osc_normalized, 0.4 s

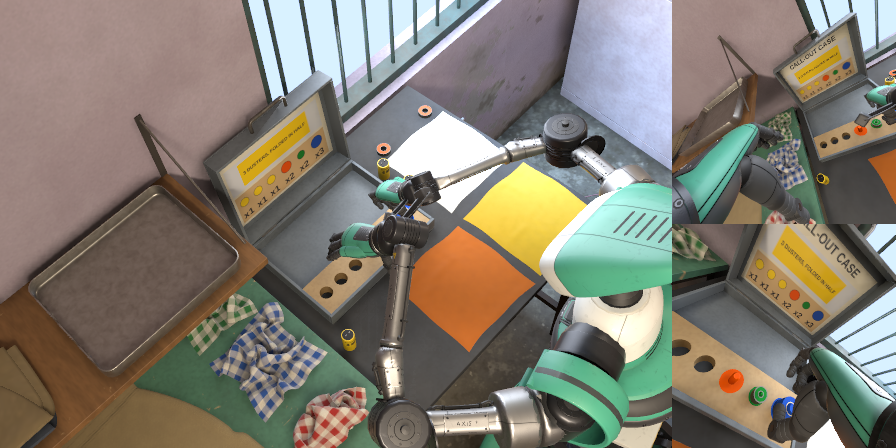R 621 -138 125, 0 -1 -100, 98 -22 1, 26, tips 16 19 107, 16 75 107, 6 44 74, -10 41 66, -21 39 60. L 512 124 395, 0 0 -100, -100 0 0, 96, tips 15 12 123, 21 -106 124, 4 -106 125, -13 -107 122, -28 -104 102. Base. Camera 20 773 1751, 36 -42 -83, -84 -53 -10

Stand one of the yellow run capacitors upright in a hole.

[-0.076, 0.035, 0.000, 0.002, 0.003, -0.019, 0.47, 0.000, 0.000, 0.000, 0.000, 0.000, 0.000, 0.000, 0.000, 0.000, 0.000, 0.000, 0.000, 0.000, 0.000, 0.000, 0.000, 0.000, 0.000, 0.000, 0.000, 0.000, -1.00, 0.000, 0.000, 0.000, 0.000, 0.000, 0.000, 0.000, 0.000, 0.000, 0.000, 0.000, 0.000, 0.000, 0.000, 0.000, 0.068, -0.081, 0.020]
